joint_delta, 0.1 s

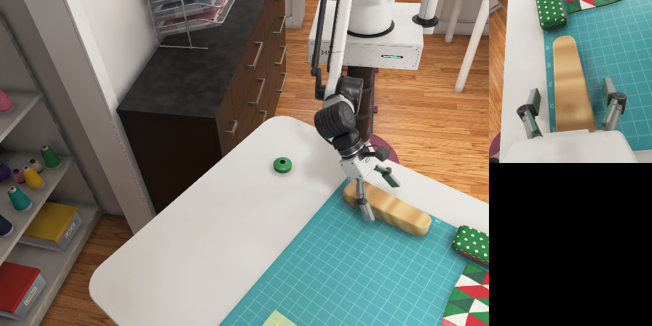R joints 4 52 148 37 76 107, 769 92 37, 28 57 -77, 90 -44 0, 116. Torso joints 387. Camera 1495 -12 900, -66 -23 -71, -24 97 -8

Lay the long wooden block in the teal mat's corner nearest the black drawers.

R521447471504513483509
